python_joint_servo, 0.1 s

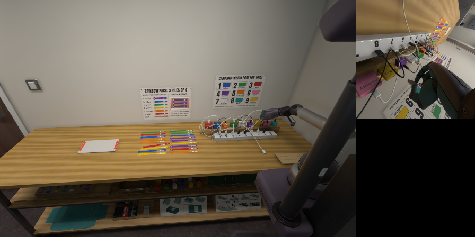R joints 62 92 89 74 132 -42 32, 731 -129 182, 93 6 -36, -20 91 -36, 2, tips 19 34 107, 18 58 108, 7 46 62, -10 43 55, -22 42 51. Torso joints 719. Base. Camera -380 531 823, 85 0 -52, 0 -100 0
arm.servo_j([1.089, 1.602, 1.546, 1.295, 2.310, -0.726, 0.566])
arm.gripper.move(0.002)
arm.move_thumb(0.019, 0.034, 0.107)
arm.move_index(0.018, 0.058, 0.108)
arm.move_middle(0.007, 0.046, 0.062)
arm.move_ring(-0.010, 0.043, 0.055)
arm.move_little(-0.022, 0.042, 0.051)
torso.move(0.719)
base.move(0.000, 0.000, 0.000)

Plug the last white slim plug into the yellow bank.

arm.servo_j([1.009, 1.862, 1.709, 1.093, 2.439, -0.754, 0.364])
arm.gripper.move(0.000)
arm.move_thumb(0.022, 0.053, 0.094)
arm.move_index(0.022, 0.041, 0.097)
arm.move_ring(-0.011, 0.044, 0.055)
